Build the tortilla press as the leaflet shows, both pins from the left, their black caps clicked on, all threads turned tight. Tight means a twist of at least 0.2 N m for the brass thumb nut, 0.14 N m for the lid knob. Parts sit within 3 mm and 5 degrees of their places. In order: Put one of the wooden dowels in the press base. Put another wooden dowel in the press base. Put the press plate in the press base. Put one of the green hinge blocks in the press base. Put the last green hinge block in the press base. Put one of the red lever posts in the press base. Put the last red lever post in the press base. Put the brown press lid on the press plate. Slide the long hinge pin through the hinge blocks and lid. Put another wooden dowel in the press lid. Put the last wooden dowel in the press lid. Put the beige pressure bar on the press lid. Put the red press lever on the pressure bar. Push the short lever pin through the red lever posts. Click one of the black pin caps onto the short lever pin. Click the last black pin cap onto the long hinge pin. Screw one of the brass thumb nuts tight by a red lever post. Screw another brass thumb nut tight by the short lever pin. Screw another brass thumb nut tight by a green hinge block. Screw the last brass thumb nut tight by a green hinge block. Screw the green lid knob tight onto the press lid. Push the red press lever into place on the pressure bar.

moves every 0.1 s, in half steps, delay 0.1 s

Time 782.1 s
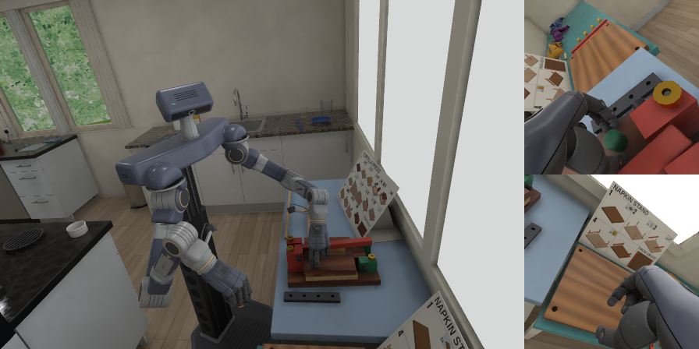C526 R463663391500600500595500470018t515524625i516569625m507544574r490540566l478539559e393672414 L525701464500600500517500598035t514478625i523428626m506428625r490460567l479461560e512664562

Lt501498500i500503500m500503500
Lt501495499i500503499m500502499r500500499l500500499
Lt501487497i500507498m500505498r500500497l501499498
L500498503t502479494i499510497m500509497l501500497
L500498503499494499500t501484495i499508498m500507498r500500497l501499497
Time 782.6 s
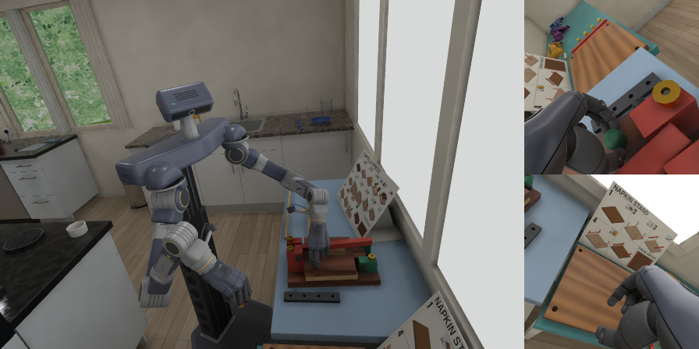C526 R463663391500600500595500470018t515524625i516569625m507544574r490540566l478539559e393672414 L525701465500600500517500598022t516469623i523433624m506432624r490460564l479461558e512665562

L500498500499470499500t500493499i499504500m500503500r500500497
L501496501500446500500t500495499i500503500r500500497l501500498
L500498503500434500500t502497500i500502500m500501500r500500497l500500498
L500498503500434500500t503495499i499504499m499502499r500500497l500500498
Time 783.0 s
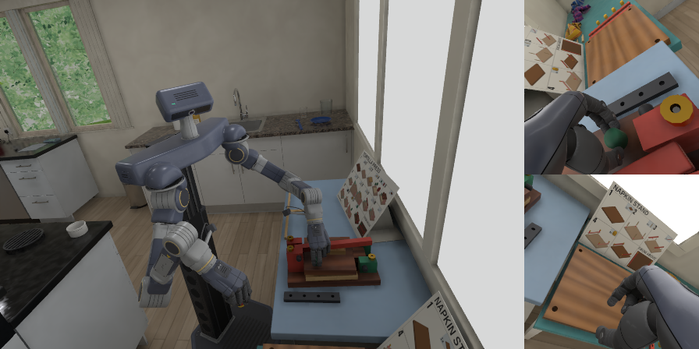C526 R463663391500600500595500470018t515524625i516569625m507544574r490540566l478539559e393672414 L525701464500600500490500600022t514470623i524433625m507432624r490460561l479460555e509667564

L499498501500458500500t504486496i498508498m499506498r500499498l500499498
Lt504477491i498513496m499511496r500499498l500499498
Lt504479492i498512496m500509497r500499498
Lt505477491i498513496m500509497l500499498
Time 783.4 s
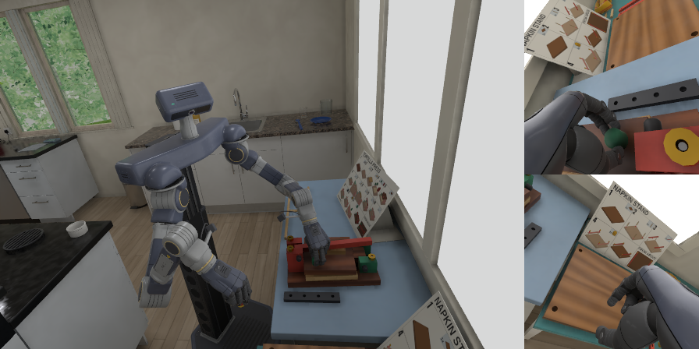C526 R463663391500600500595500470018t515524625i516569625m507544574r490540566l478539559e394672414 L525701464500600500466500594019t514468623i524434625m506434624r490460558l479459553e506671563

Lr500499498
Ll500499499
L500498503500506500500r499499499
L500500503500542500500e523476508
L500500503500576500500
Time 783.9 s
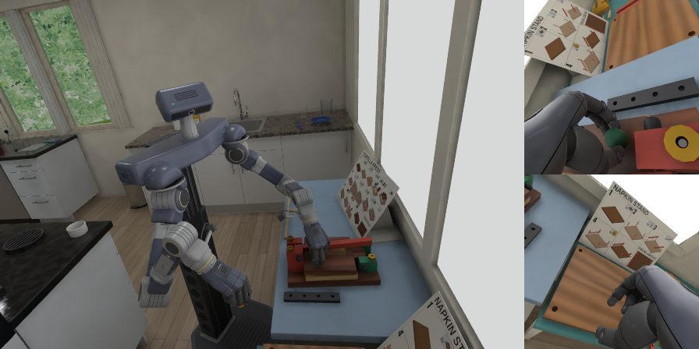C526 R463663391500600500595500470018t515524625i516569625m507544574r490540566l478539559e394672414 L525701464500600501472499596019t515468623i524433625m506434624r490459556l478458551e506671563

L500500503500564500500r500498499
L496498502497528500500t499479492i498515495m500507497
Lt495479492m500505498
L494498503
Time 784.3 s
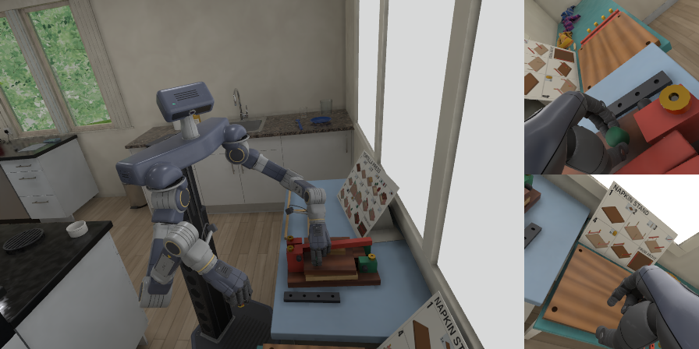C526 R463663391500600500595500470018t515524625i516569625m507544574r490540566l478539559e394672414 L526701464500600500507500600018t522468623i522432625m505437623r490457556l478458551e511665564

Lt496482493i500513496m501504498
Lt498492498i500506499m501502499
Lt500501500i500499500m500499500
Lt500502500i499498500m500498500
Lt500502500
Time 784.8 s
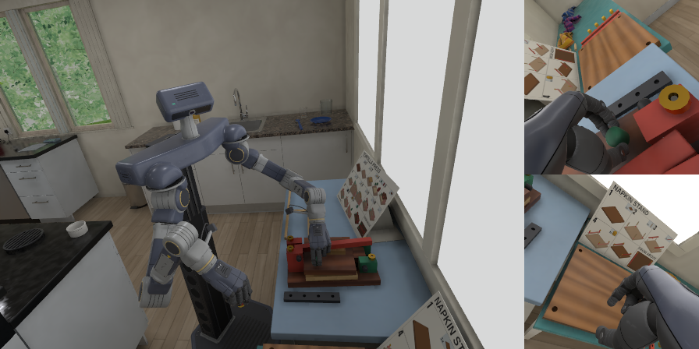C526 R463663391500600500595500470018t515524625i516569625m507544574r490540566l478539559e393672414 L526701464500600500507500600021t522469623i523430625m505435624r490457556l478458551e511665564

L496500502
hold
Li500501500
Li500503500
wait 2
L497498500
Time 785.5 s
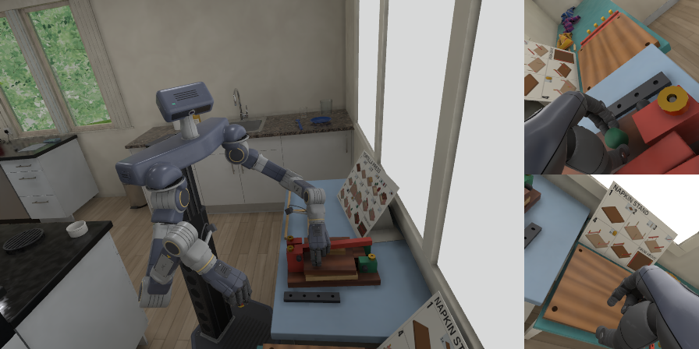C526 R463663391500600500595500470018t515524625i516569625m507544574r490540566l478539559e393672414 L525701464500600500507500600023t522470623i522431625m505433624r490457556l478458551e511665564

L497498500501500501500t493501501i502499500m501497501r500503510l501503509
Lt493502501i502500500m501498501
L499500501t495496499i501503499m501501500r500502507l501502506
Lt499490498i500506499m500505499r500499499l500499498
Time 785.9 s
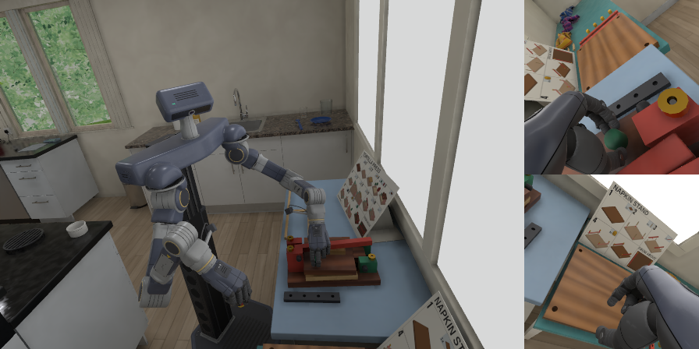C526 R463663391500600500595500470018t515524625i516569625m507544574r490540566l478539559e393672414 L525701464499600500507500600026t516472624i524431625m506431625r490460564l479461559e512665563

Lt500488497i499506499m500506499r500500497l501500497
Lt500488497i499506499m500505499r500500497l501500497
Lt500488497m500505499r500500497l501499498
L498498496i499506499l500500498
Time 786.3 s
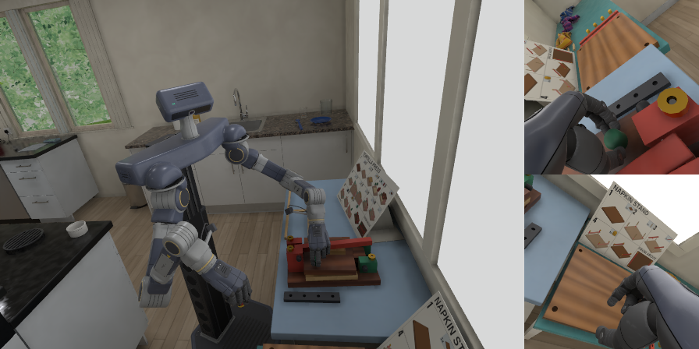C526 R463663391500600500595500470018t515524625i516569625m507544574r490540566l478539559e394672414 L525701464499600500507500600021t516470624i523434625m506434625r490460561l479461555e511665563

L498498493t501487497r500500497l500500498
L497498489r500499497l500500498
L498500487
L498500490
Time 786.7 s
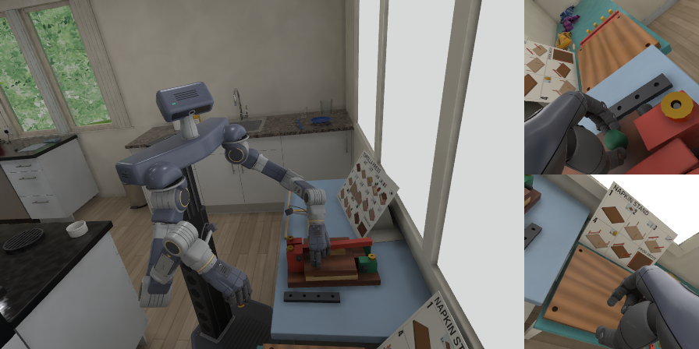C526 R463663391500600500595500470018t515524625i516569625m507544574r490540566l478539559e394672414 L525701462499600501507500600021t516471624i523435625m506435625r490459558l479460553e512665561

Lr500499498l500499498
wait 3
L497500497
hold
L496500496
hold
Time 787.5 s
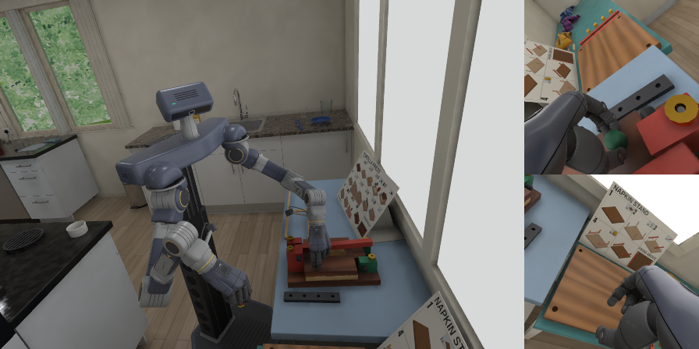C526 R463663391500600500595500470018t515524625i516569625m507544574r490540566l478539559e394672414 L525701462499600501507499600021t516471624i523435625m506435625r490458556l478459551e512664561

hold
Lt500490497i500503499m500503499r499499500l500499500
Lt500496499i500501500m500501500r500499500
Lt500501500i500499500m500499500r500501500l500501500
Lt500502500i500497500m500497500r500501500l500501500
Lt500502500i500496500m500496500
Li500498500m500498500
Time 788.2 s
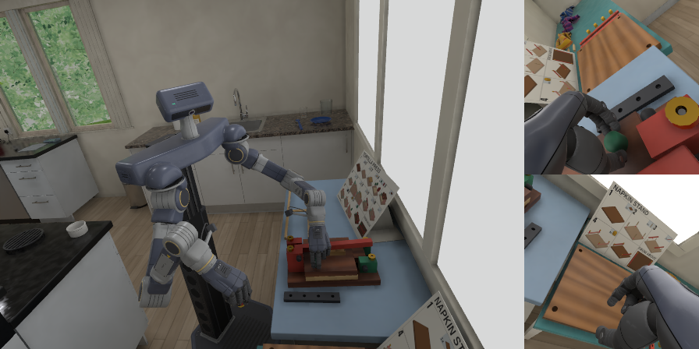C526 R463663391500600500595500470018t515524625i516569625m507544574r490540566l478539559e393672414 L524701461499600500507500600027t516475625i523434625m506433625r490458556l478460551e512664561

L499494501i500499500
L499476501
L499458501
L499454501
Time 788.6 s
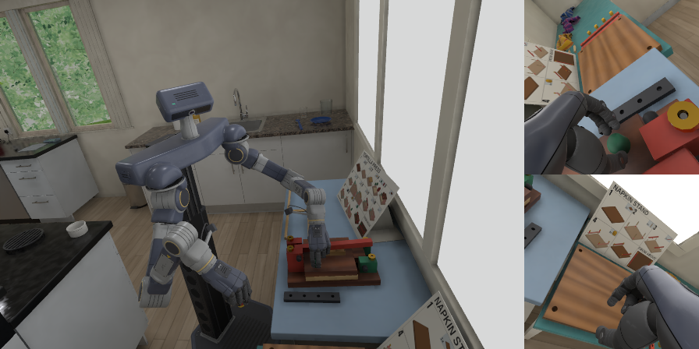C526 R463663391500600500595500470018t515524625i516569625m507544574r490540566l478539559e393672414 L524696461499600500507500600029t516476625i523432625m506432625r490458556l478460551e514663560

L500458503r500500502l501500501e517476497
L500474503i500499500m500499500r500501506l501501505
Lt499500500r500501505l501501504
hold
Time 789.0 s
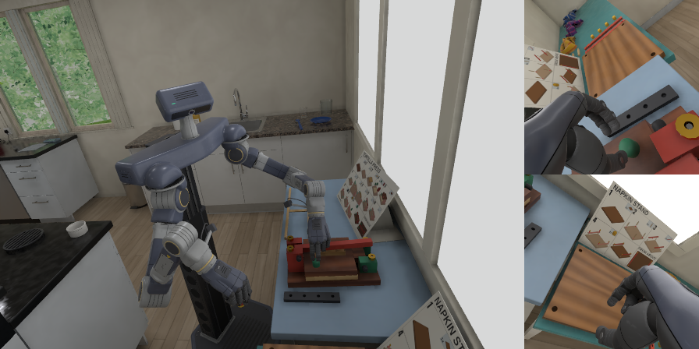C526 R463663391500600500595500470018t515524625i516569625m507544574r490540566l478539559e393672414 L524691461500600500507500600029t516475625i523431625m506431625r490459561l478461555e516660560

Lr500500502l500500502
L497496503t500504500i500496501m500495501r500500502
L500482506t500506500i500494501m500494501r500500502
L507468510i500495500r500500502l500500502
L528470526500496500500r500500502
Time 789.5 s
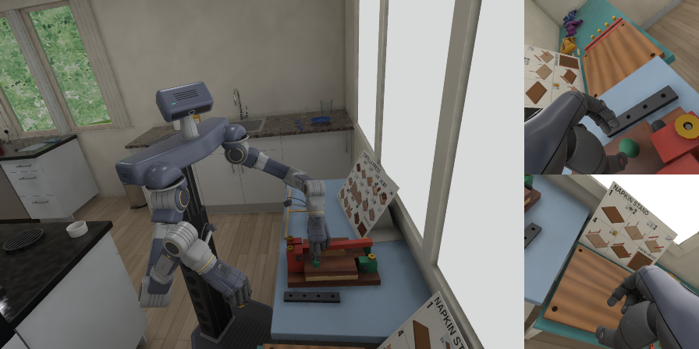C526 R463663391500600500595500470018t515524625i516569625m507544574r490540566l478539559e393672414 L525688461499600500507500600038t515480625i523427626m506426626r490459563l478461557e517658560

L548478546500494500500r500500502
L561486558499494499500i500499500r500500502l501500501
L564490558499494499500l501500501
L555496552500494500500e502490530
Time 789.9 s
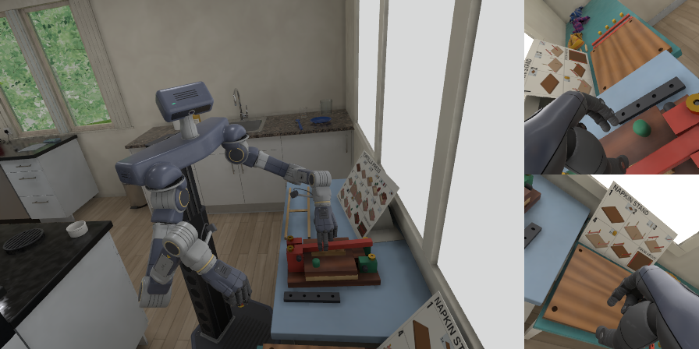C526 R463663391500600500595500470018t515524625i516569625m507544574r490540566l478539559e393672414 L534684469500600500503500600041t515481625i523425625m506425626r490459565l478461559e517658565

L543502541501496499500
L525516523
L507524510
L499518501
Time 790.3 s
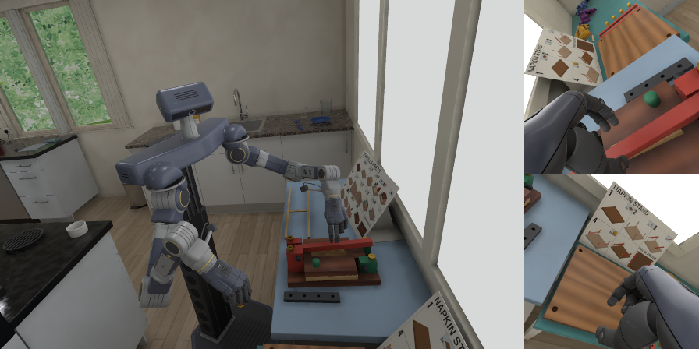C526 R463663391500600500595500470018t515524625i516569625m507544574r490540566l478539559e394672414 L544686478500600500500500600041t515481625i523425625m506425626r490459566l479461559e516658570

L499506501
hold
hold
L499514501
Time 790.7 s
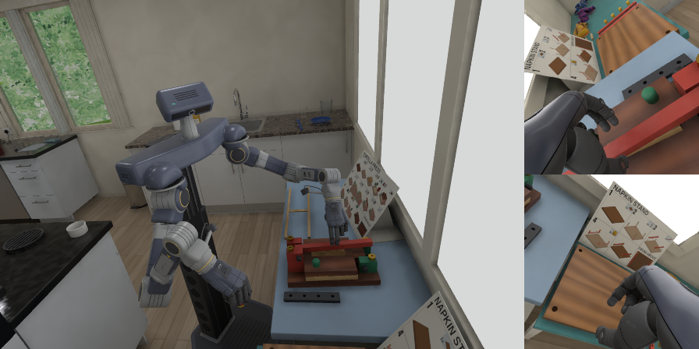C526 R463663391500600500595500470018t515524625i516569625m507544574r490540566l478539559e393672414 L544688478500600500500500600041t515481625i523425625m506425626r490459566l479461559e515658570

L497528500t500495500i500504500m500505500
L497534500499500501500i500505500m500506500
L499530501t500495500i500505500m500506500
L497518503t500495500i500505500m500506500
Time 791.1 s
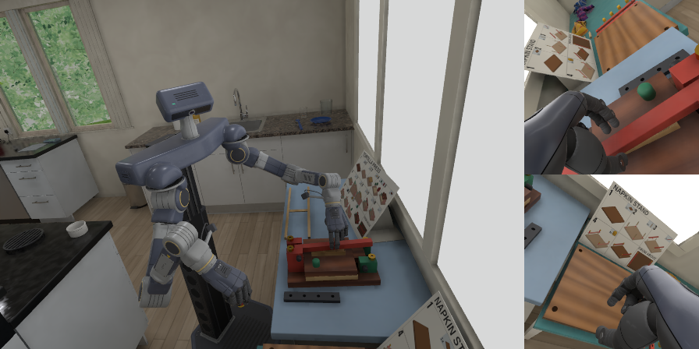C526 R463663391500600500595500470018t515524625i516569625m507544574r490540566l478539559e394672414 L544694477500600500501500600032t515477625i523429625m506431626r490459566l479461559e513662570

L499504501t500496500i500505500m500506500
Lt500495500i500505500m500506500
Lt500495500i500505500m500506500
Lt500498500i500505500m500500499
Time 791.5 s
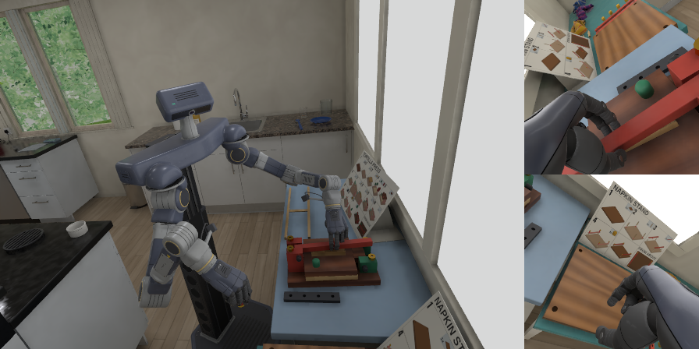C526 R463663391500600500595500470018t515524625i516569625m507544574r490540566l478539559e393672414 L544695477500600500500500600023t515473625i523435626m506436626r490459566l479461559e513662570

Lt500500499i500505500
L499500499t500496499i500501500m500504499
L497500494t501490498i500503499m500507499r500500498l500500499
L497498492t501484496i499505498m500508498r500500497l500500497
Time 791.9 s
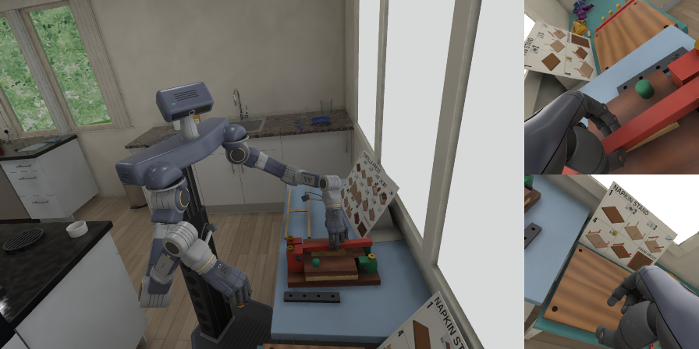C526 R463663391500600500595500470018t515524625i516569625m507544574r490540566l478539559e393672414 L544695477500600500500500600021t515474625i524437626m506437625r490459566l479461559e513662570

L498498490t501482496i499506498m500508497
Lt502483495i499506498r500500497
Lm499509496r500500497l501499498
Ll501499498
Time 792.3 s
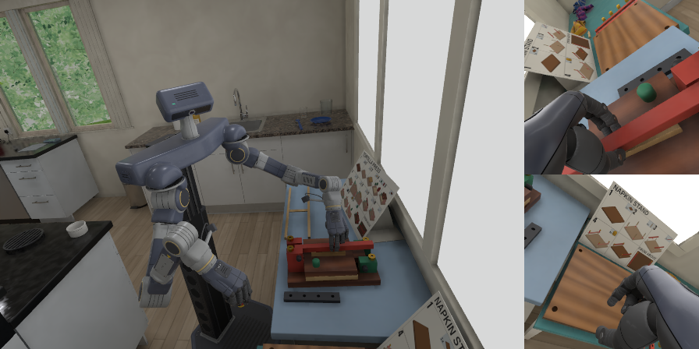C526 R463663391500600500595500470018t515524625i516569625m507544574r490540566l478539559e394672414 L544695475500600500501500600019t514472625i524438625m507438626r490459562l479461556e513661569

Lr500500497l501499498
Ll500500498
Lt503484496r500500497l500500498
hold
Lr500499498l500499498
hold
